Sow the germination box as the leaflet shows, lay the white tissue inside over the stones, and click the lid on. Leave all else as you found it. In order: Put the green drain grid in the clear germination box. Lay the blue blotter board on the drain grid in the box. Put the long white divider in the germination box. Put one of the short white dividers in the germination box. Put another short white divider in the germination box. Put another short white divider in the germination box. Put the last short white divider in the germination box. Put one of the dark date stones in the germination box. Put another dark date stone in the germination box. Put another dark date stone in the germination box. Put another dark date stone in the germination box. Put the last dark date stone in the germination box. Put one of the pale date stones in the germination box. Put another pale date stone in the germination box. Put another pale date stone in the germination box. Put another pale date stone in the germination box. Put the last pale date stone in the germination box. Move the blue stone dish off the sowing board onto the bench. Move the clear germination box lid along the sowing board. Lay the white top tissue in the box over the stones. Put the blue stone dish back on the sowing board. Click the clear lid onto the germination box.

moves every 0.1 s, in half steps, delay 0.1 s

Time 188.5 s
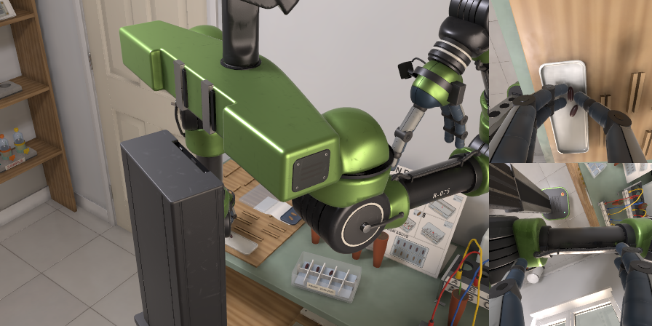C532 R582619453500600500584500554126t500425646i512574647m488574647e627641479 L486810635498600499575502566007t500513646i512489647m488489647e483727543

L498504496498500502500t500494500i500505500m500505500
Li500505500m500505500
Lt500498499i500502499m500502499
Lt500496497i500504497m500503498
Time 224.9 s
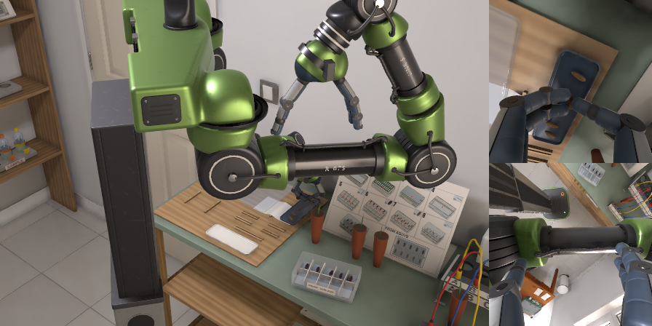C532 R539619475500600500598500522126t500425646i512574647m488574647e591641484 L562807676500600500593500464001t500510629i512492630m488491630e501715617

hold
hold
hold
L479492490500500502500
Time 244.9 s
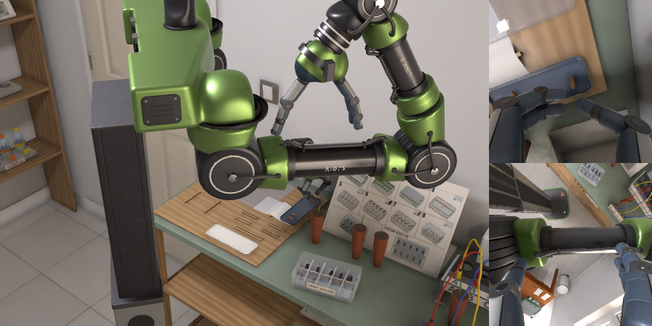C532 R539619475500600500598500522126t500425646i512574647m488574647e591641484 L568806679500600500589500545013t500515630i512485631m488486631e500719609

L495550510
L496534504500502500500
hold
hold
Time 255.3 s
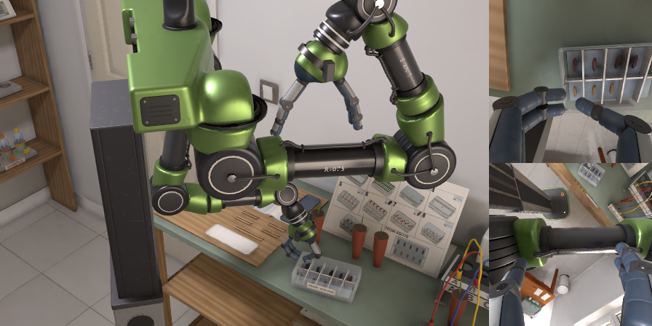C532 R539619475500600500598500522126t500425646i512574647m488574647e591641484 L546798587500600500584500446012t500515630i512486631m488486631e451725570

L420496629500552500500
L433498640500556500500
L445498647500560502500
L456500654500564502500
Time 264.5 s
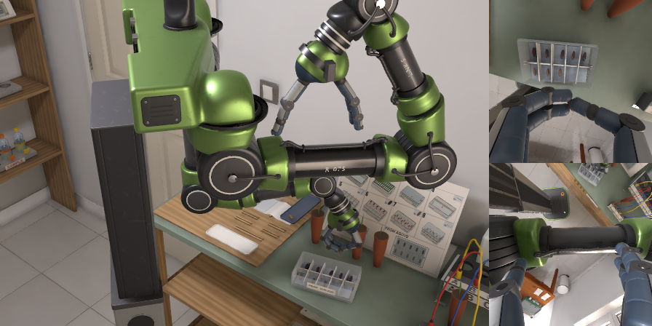C532 R539619475500600500598500522126t500425646i512574647m488574647e591641484 L575779570499600500592501460000t500509628i512494629m488492631e473728577

L498602496
L498564498
hold
hold
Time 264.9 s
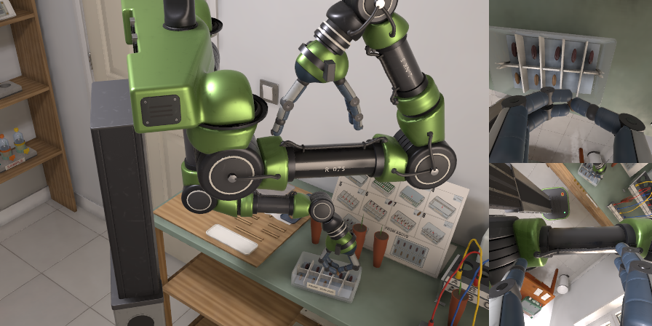C532 R539619475500600500598500522126t500425646i512574647m488574647e591641484 L575798569499600500592501461000t500509628i512494629m488492631e474728577

hold
hold
hold
hold
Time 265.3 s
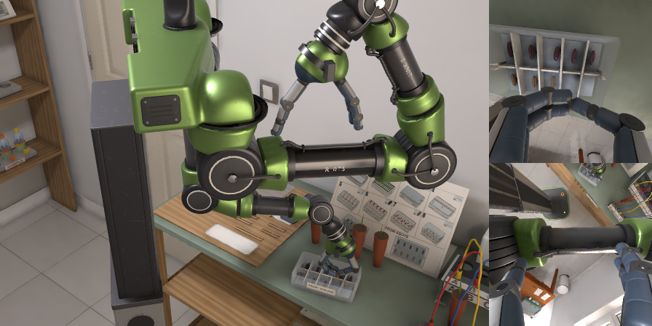C532 R539619475500600500598500522126t500425646i512574647m488574647e591641484 L575799569500600500592500461000t500509628i512494629m488492631e474728577

hold
L500500502
hold
hold
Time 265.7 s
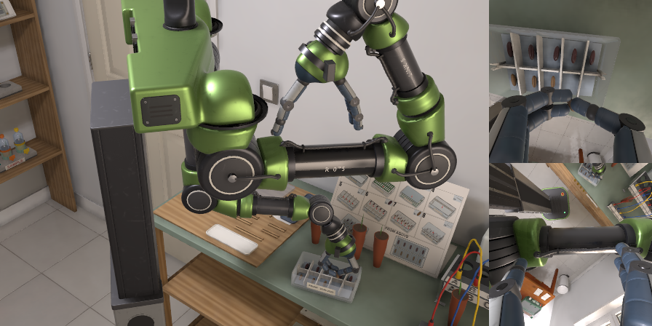C532 R539619475500600500598500522126t500425646i512574647m488574647e591641484 L575799569500600500592500461000t500509628i512494629m488492631e474728577

hold
L498522500
L496544500
L496556500
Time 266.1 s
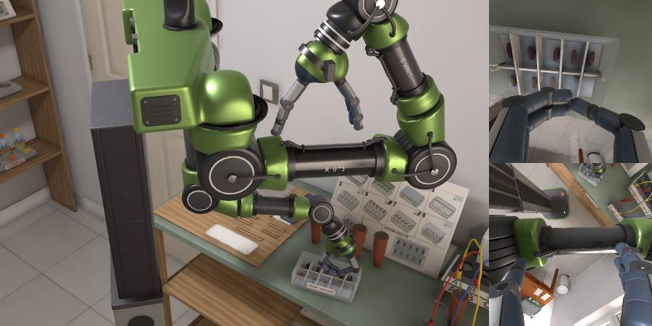C532 R539619475500600500598500522126t500425646i512574647m488574647e591641484 L576800569500600500592500461000t500509628i512494629m488492631e474728577

L496552500
L498536500
L498518500500498498500
hold
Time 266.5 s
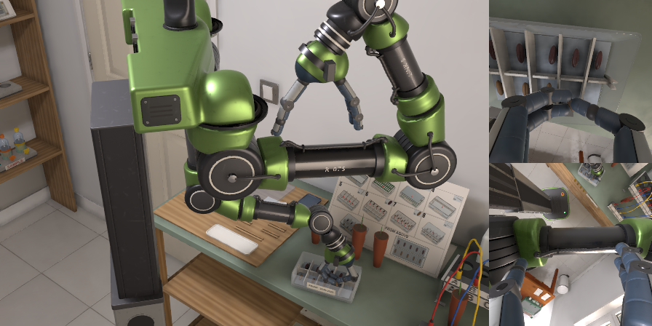C532 R539619475500600500598500522126t500425646i512574647m488574647e591641484 L575809569500600500592500461000t500509628i512494629m488492631e476728577

hold
hold
hold
Lm500501500
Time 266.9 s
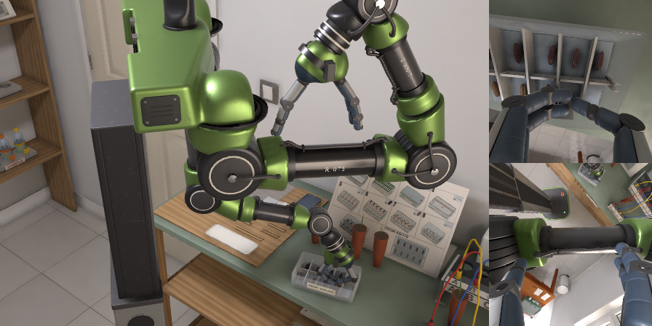C532 R539619475500600500598500522126t500425646i512574647m488574647e591641484 L575810569500600500593500462000t500509628i512494629m488492631e476728577

Lt500501500i500499500m500499500
Lt500503500i500497500m500498500
Lt500504500i500496500m500496500
Lt500505500i500494500m500494500
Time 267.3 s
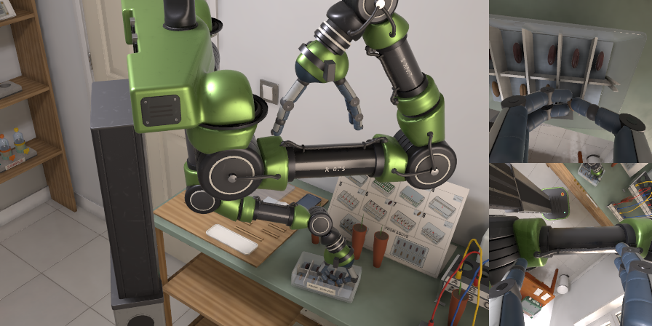C532 R539619475500600500598500522126t500425646i512574647m488574647e591641484 L575810569500600500593500462001t500510628i512493629m488492631e476728577

Li500495501
Lt500502501i500496501
L498496500t500501501
L498478500t500501501
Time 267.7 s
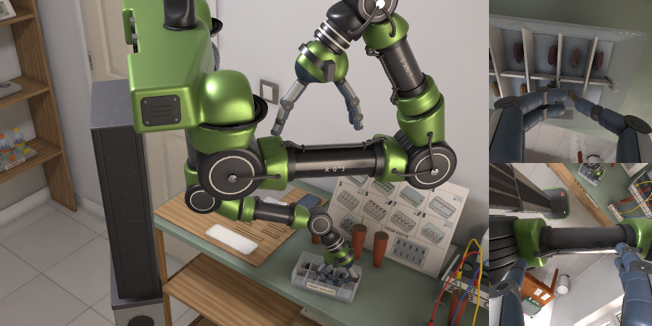C532 R539619475500600500598500522126t500425646i512574647m488574647e591641484 L575810569500600500593500462011t500514629i512487630m488486631e476728577

L492456503500502500500
L465442519500512500500
L431442539500524500500
L394456560500538500500
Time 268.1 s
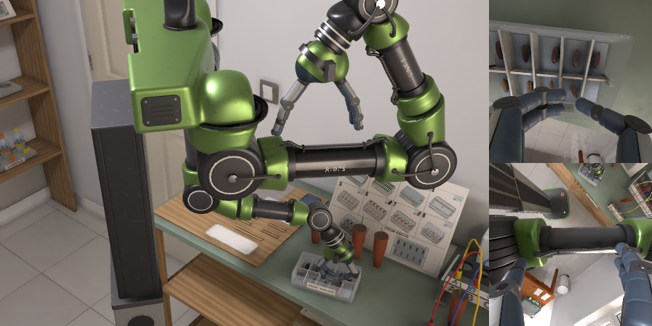C532 R539619475500600500598500522126t500425646i512574647m488574647e591641484 L574804570500600500592500461012t500515629i512486630m488486631e473728577

L373472576500548500500
L366484589500558500500
L371490598500566500500
L384492611500576500500
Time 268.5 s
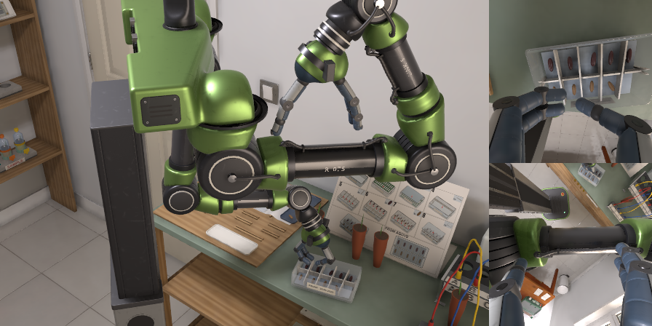C532 R539619475500600500598500522126t500425646i512574647m488574647e591641484 L555798581500600500580500439012t500515629i512486630m488486631e458727574

L397494622502586500500
L412498635502594502500
L423498642504600502500
L433498646520596496500
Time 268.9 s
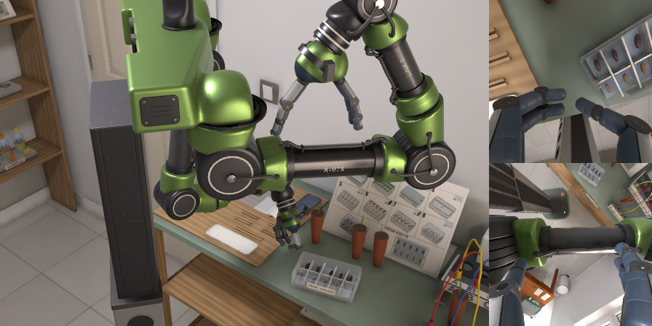C532 R539619475500600500598500522126t500425646i512574647m488574647e591641484 L538797601502600501544500410012t500515629i512486630m488486631e459727567

L441500645535592489500
L455504642543596489500
L471508641546604494500
L501514638537614505500
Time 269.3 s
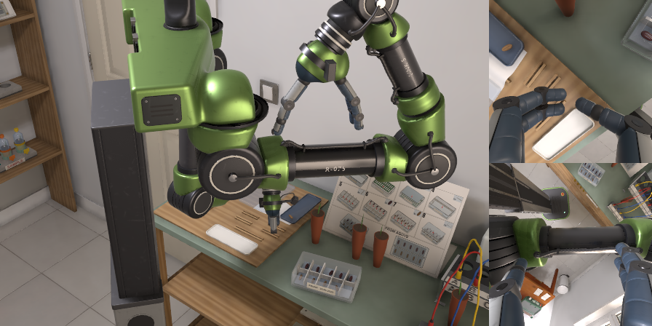C532 R539619475500600500598500522126t500425646i512574647m488574647e591641484 L529798625511599513492514401012t500515629i512486630m488486631e468728570

L531522636523618514500
L564526625506608524500
L583530610492592529500
L581524582486568529500
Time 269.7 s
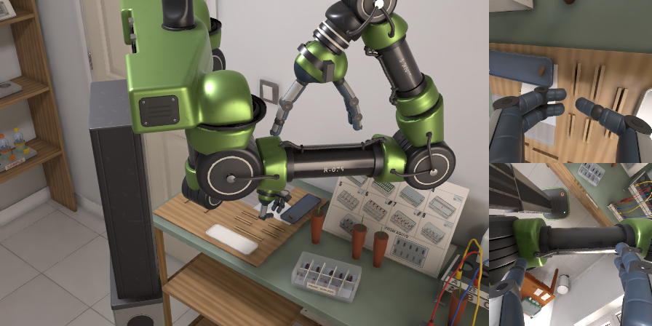C532 R539619475500600500598500522126t500425646i512574647m488574647e591641484 L531801647518597518435526428012t500515629i512486630m488486631e479728584

L562516555484544525500
L536506527489524517500
hold
hold
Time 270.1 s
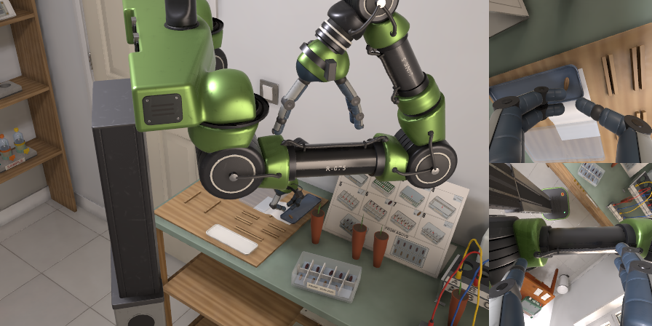C532 R540619476500600500598500522126t500425646i512574647m488574647e591641484 L543805658507600505413509451012t500515629i512486630m488486631e497722603

hold
hold
hold
L506510500498500504500
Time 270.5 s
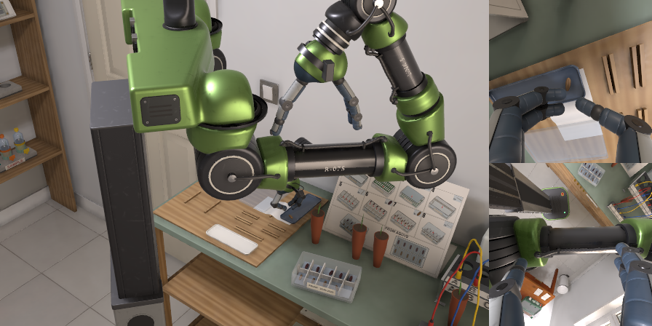C532 R539619475500600500598500522126t500425646i512574647m488574647e591641484 L543805658506600505412508453012t500515629i512486630m488486631e499721604

L510524497494502506500
L514538497493502511500
L512544495493502511500
L508540495494500506500
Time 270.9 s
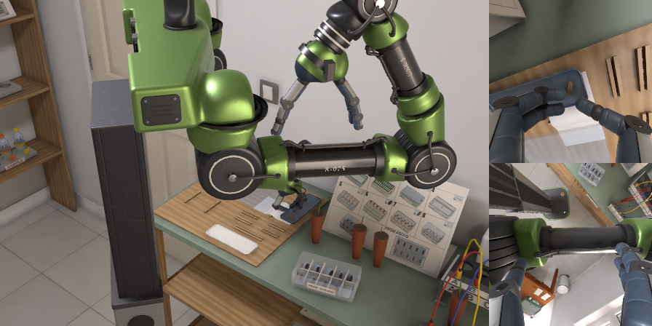C532 R539619475500600500598500522126t500425646i512574647m488574647e591641484 L545808658503600503412504453012t500515629i512486630m488486631e503719607

L504530494
L500518496
L498506496500500500500
hold
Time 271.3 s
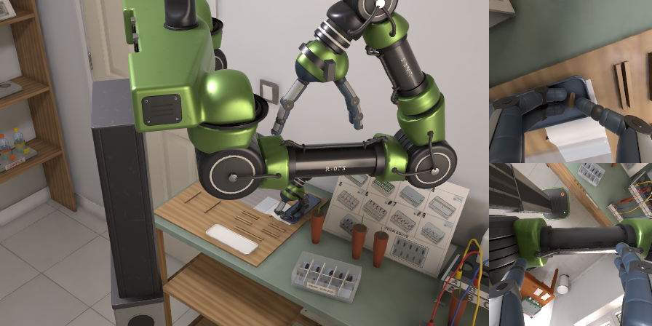C532 R539619475500600500598500522126t500425646i512574647m488574647e591641484 L546814658500600500412500453012t500515629i512486630m488486631e509714613

hold
Lt500501501
hold
L498500498t500496501i500505501m500505500
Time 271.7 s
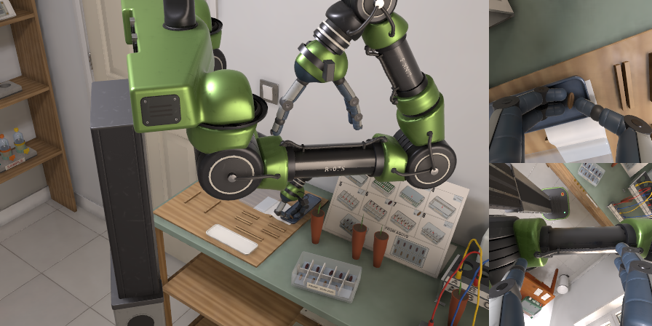C532 R539619475500600500598500522126t500425646i512574647m488574647e591641484 L546814657500600500412500453011t500514629i512486630m488486631e509714613

hold
Lt500496501i500505500m500505500
Lt500496501i500506500m500506500
Lt500501501i500503500m500506500
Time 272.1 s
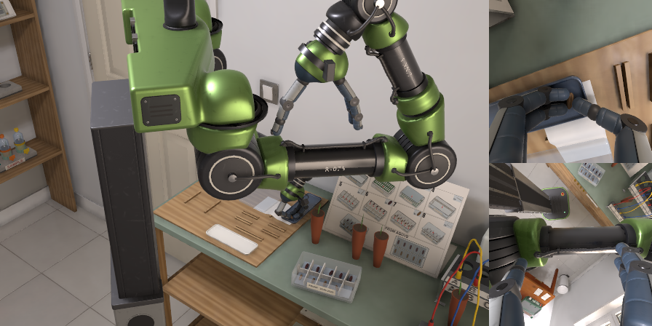C532 R539619475500600500598500522126t500425646i512574647m488574647e591641484 L546814657500600500412500453003t500511629i512490631m488490631e509714613

Lt500500499i500501499m500501499
Lt500499499i500501498m500500498
hold
hold
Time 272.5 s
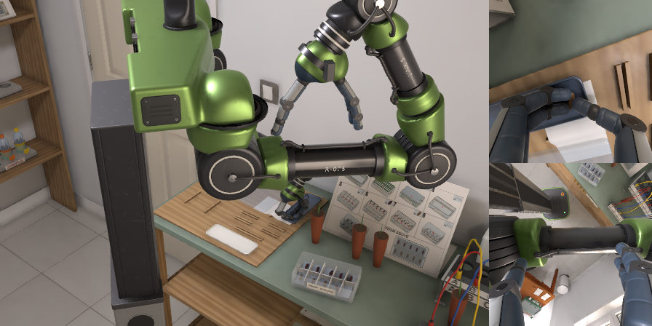C532 R539619475500600500598500522126t500425646i512574647m488574647e591641484 L546814657500600500412500453002t500510629i512492630m488491631e509714613

hold
L498496498
L498490498
L498482500
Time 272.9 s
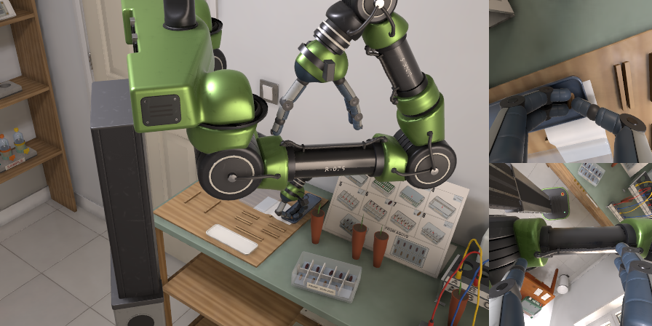C532 R539619475500600500598500522126t500425646i512574647m488574647e591641484 L546814657500600500412500453001t500510629i512492630m488491630e509714613

L498472500
L498464498
L496456496502502498500
L498460496
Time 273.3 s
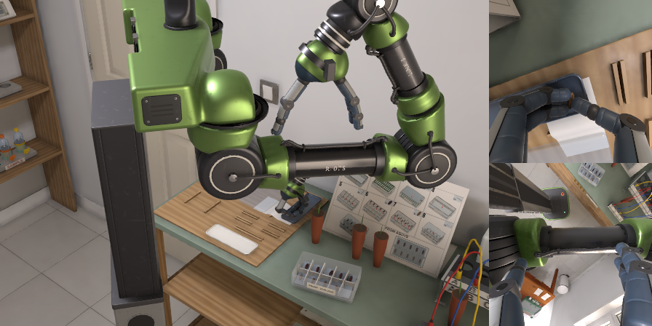C532 R539619475500600500598500522126t500425646i512574647m488574647e591641484 L546811658500600500412500453002t500510629i512492630m488491630e507716611

L496474496502500498500
hold
hold
hold
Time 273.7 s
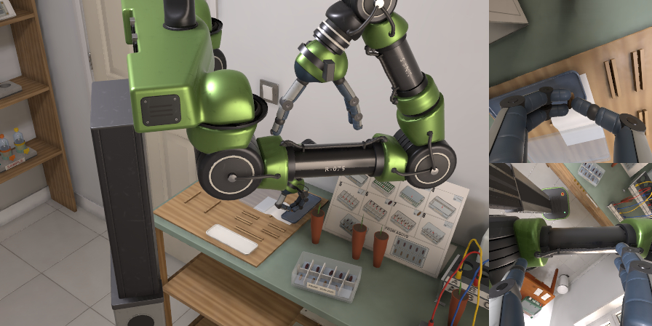C532 R539619475500600500598500522126t500425646i512574647m488574647e591641484 L546806657501600501412501453001t500510629i512492630m488491630e504718608

hold
L481490487507508489500
L460480471512516479500
L431468439516526473500
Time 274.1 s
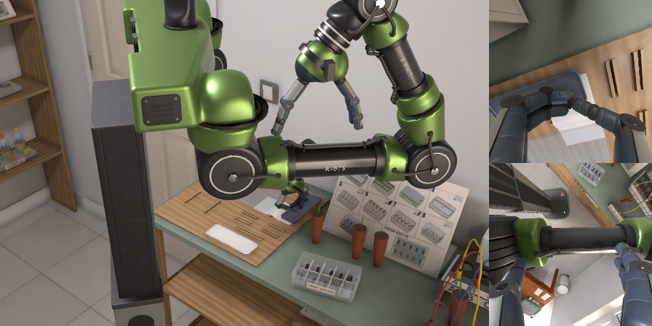C532 R539619475500600500598500522126t500425646i512574647m488574647e591641484 L545806657504600503411504455001t500510629i512492630m488491630e499722603

L417456410514534473500
L423452380508540475500
L443456358502546478500
L478468345497546482500
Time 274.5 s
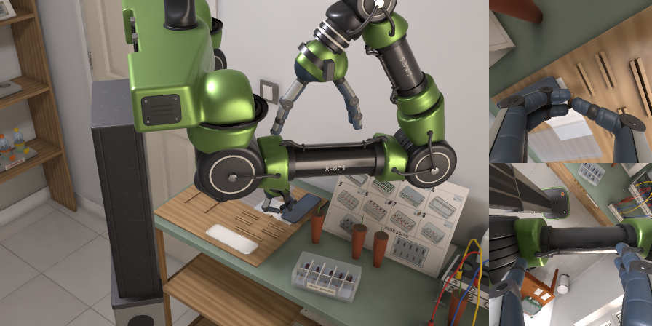C532 R539619475500600500598500522126t500425646i512574647m488574647e591641484 L535800645518598507406519470001t500510629i512492630m488491630e481728585

L508480341493546485500t500498498i500501500m500501500
L534490341491542489500
L552496344489540491500
L567500348489538493500t500499500
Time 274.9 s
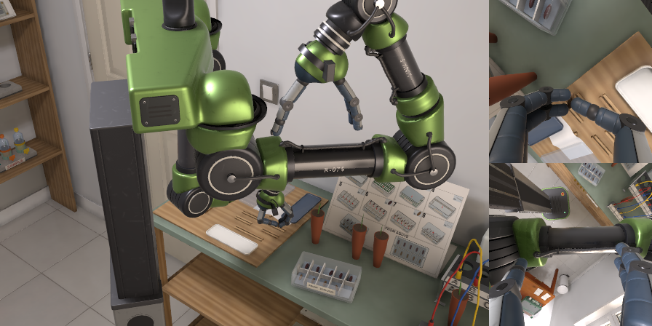C532 R539619475500600500598500522126t500425646i512574647m488574647e591641484 L534796620528596500404528494001t500509628i512492631m488491630e465728571

L579502353491536493500
L592504361495536490500
L604504366497534486500
L615506375499530482500
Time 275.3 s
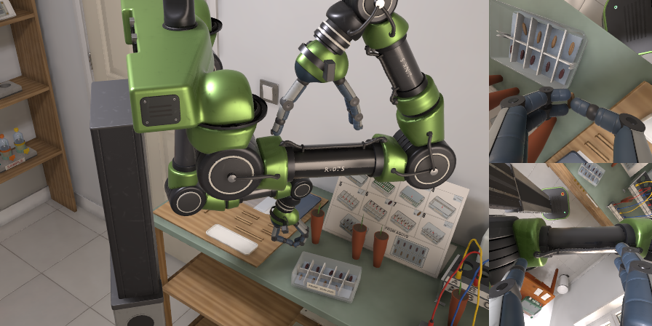C532 R539619475500600500598500522126t500425646i512574647m488574647e591641484 L546796595530595490406531513000t500509628i512492631m488491631e464728574

L624506386501526482500
L627506398501524484500
L625506410501520486500
L607506430501516488500
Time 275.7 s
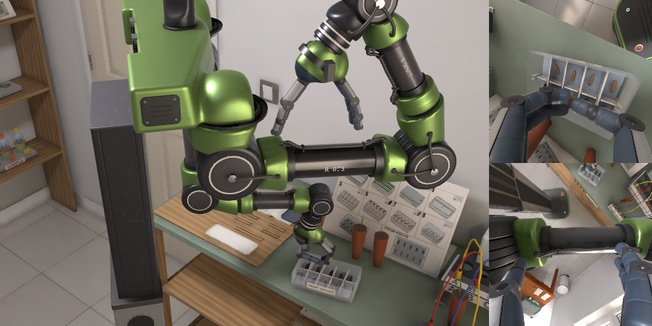C532 R539619475500600500598500522126t500425646i512574647m488574647e591641484 L566797576536592486412539528000t500509628i512492631m488491631e475728577

L580504448501512492500
L546500470500506494500
hold
L504498496
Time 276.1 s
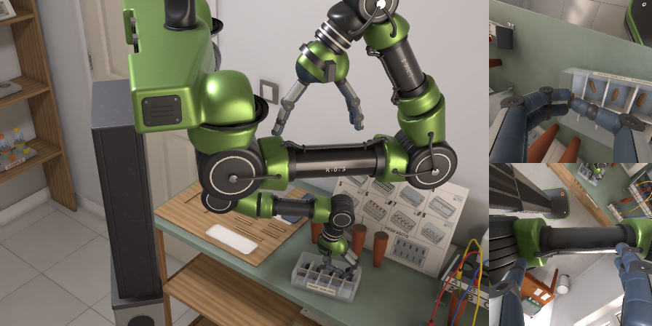C532 R539619475500600500598500522126t500425646i512574647m488574647e591641484 L582798566540590484417543535000t500509628i512492631m488491631e489727576

hold
hold
hold
L500522502
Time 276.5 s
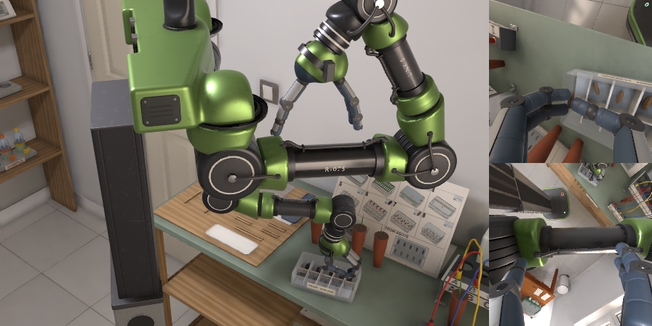C532 R539619475500600500598500522126t500425646i512574647m488574647e591641484 L582798566541590483417544535000t500509628i512492631m488491631e489727576

L502542502
L500556502
L500552502
L498536502
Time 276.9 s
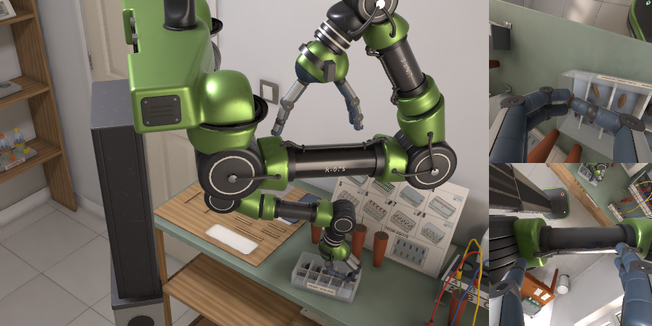C532 R539619475500600500598500522126t500425646i512574647m488574647e591641484 L583803566541590483417544535000t500509628i512492631m488491631e490727576

hold
hold
hold
hold
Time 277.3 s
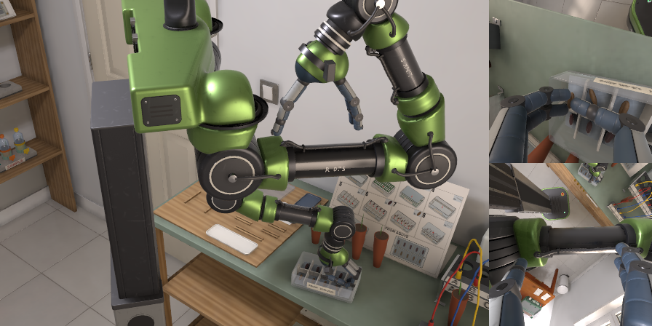C532 R539619475500600500598500522126t500425646i512574647m488574647e591641484 L583808566541590483417544535000t500509628i512492631m488491631e491727576

hold
Li500501500m500501500
Lt500502500i500498500m500498500
Lt500503500i500497500m500497500
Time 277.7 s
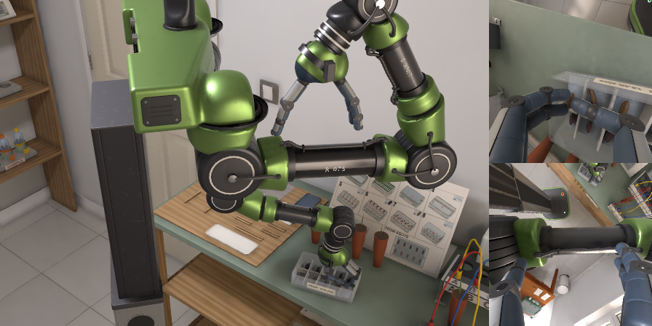C532 R539619475500600500598500522126t500425646i512574647m488574647e591641484 L583808566541590483417544535000t500509628i512492631m488491631e491727576

Lt500505500i500495500m500495500
Li500495500
Lt500503501
Lt500502501
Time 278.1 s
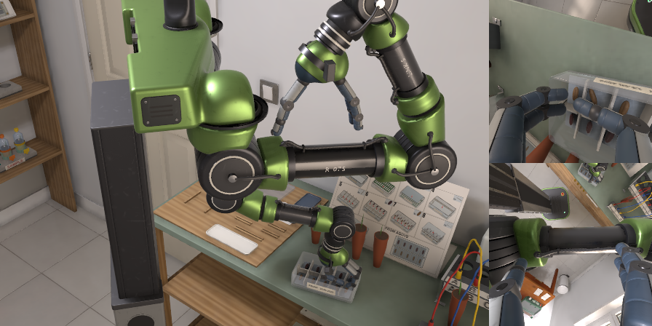C532 R539619475500600500598500522126t500425646i512574647m488574647e591641484 L583808566541590483417544535009t500513628i512488631m488487631e491727576

L498490500
L498476500t500501501
L494452502502500502500
L487428509506502502500
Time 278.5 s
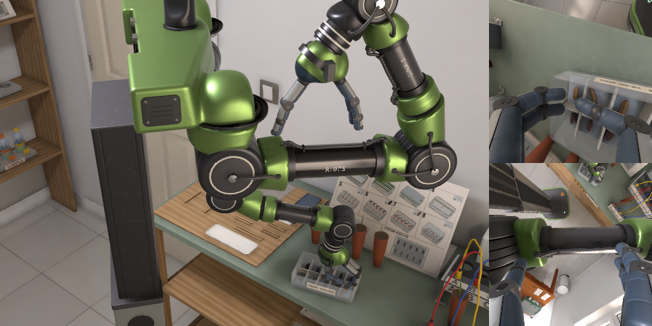C532 R539619475500600500598500522126t500425646i512574647m488574647e591641484 L583807566541590483417544535012t500515629i512486631m488486631e491727576

L475414520512504503500
L460414533518508505500
L457428537521508506500
L460446533519508507500
